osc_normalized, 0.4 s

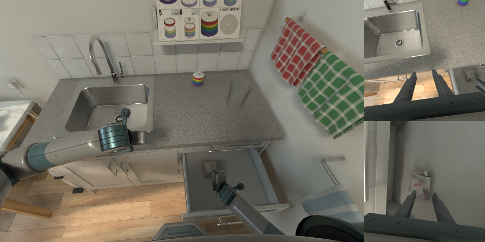R 440 -229 686, 61 0 -79, -79 1 -61, 51. L 511 157 1051, 50 0 -87, 0 -100 0, 50. Base. Head -5 52. Camera 128 -6 1660, 61 -5 -79, -9 -100 0

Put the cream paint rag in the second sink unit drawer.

[0.108, -0.030, -0.068, -0.010, 0.409, 0.007, 0.33, 0.000, 0.000, 0.000, 0.000, 0.000, 0.000, 0.22, 0.000, 0.000, 0.000, 0.000, 0.000]
